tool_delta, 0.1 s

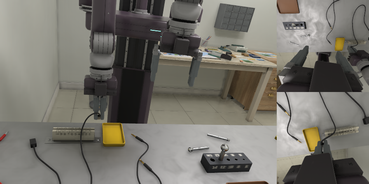R -79 359 604, 3 99 -11, -98 1 -17, 9. L 118 196 564, 0 100 0, -100 0 4, 94. Camera 1264, 5 40 91, 99 -13 0

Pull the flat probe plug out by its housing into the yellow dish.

R497483509499481500491 L501500500500500500500
